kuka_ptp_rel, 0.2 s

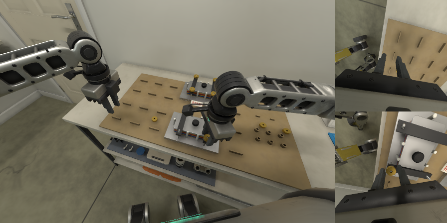R joints 62 56 -75 135 74 -95 -12, 300 -183 89, 0 0 -100, 100 -2 0, 33. L joints 82 35 -82 97 84 -94 -56, 456 130 133, 0 0 -100, 88 -47 0, 28. Torso joints 365. Base. Head -10 50. Camera 116 -13 474, 63 -11 -77, -17 -99 0

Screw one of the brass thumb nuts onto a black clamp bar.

R: PTP_REL {A1 1.28, A2 0.10, A3 -1.16, A4 0.02, A5 0.48, A6 0.49, A7 -23.91}
